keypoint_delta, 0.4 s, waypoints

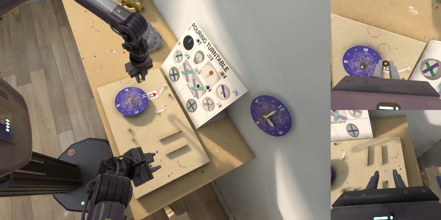R 3 642 90, 56 79 26, 44 0 -90, 39. L -73 662 475, 0 100 1, 81 -1 59, 18. Base. Camera 767, 6 90 43, 100 -7 0

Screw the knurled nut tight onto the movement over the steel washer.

R500500500 L461506422491500495507499503 B499499500
